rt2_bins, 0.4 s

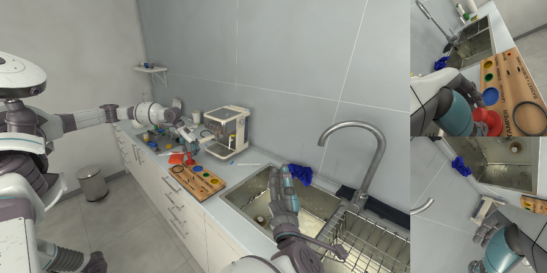R 681 -590 324, 52 48 70, 47 53 -71, 36, tips 21 30 153, 34 86 155, 9 86 155. L 724 7 106, -1 4 -100, -34 94 4, 25, tips 21 -33 153, 34 -79 154, 8 -78 153. Base. Camera 218 -811 696, 55 71 -45, 77 -63 -5

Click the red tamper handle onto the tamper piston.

0 128 128 128 128 128 128 178 128 128 128 128 128 128 128 128 128 128 128 136 128 128 128 234 128 128 128 128 127 129 128 127 129 128 128 128
